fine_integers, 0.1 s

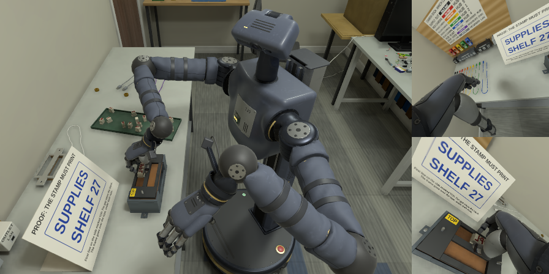R 509 -56 928, -2 1 -100, 90 -43 -2, 13, tips 15 27 124, 15 67 126, 7 43 70, -10 40 63, -22 40 56. L 461 338 1114, 0 0 -100, -100 0 0, 96, tips 15 12 123, 21 -106 124, 4 -106 125, -12 -107 122, -28 -104 102. Base. Camera 550 642 1690, -30 -68 -67, -91 41 0
50868,-5603,92751,-26398,-16745,187,1271,1473,2729,12444,1547,6661,12562,679,4337,6998,-977,3992,6323,-2160,3961,5563,46104,33823,111428,22206,-22208,0,9600,1510,1203,12308,2108,-10567,12423,402,-10620,12530,-1250,-10690,12154,-2809,-10438,10221,0,0,0

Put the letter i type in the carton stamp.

50971,-6886,94937,-26178,-17090,195,1279,1493,2748,12468,1546,6626,12573,579,4337,7198,-987,3992,6439,-2066,3788,5716,46087,33828,111410,22211,-22209,2,9600,1510,1203,12308,2108,-10567,12423,402,-10620,12530,-1250,-10690,12154,-2809,-10438,10221,3,1,2
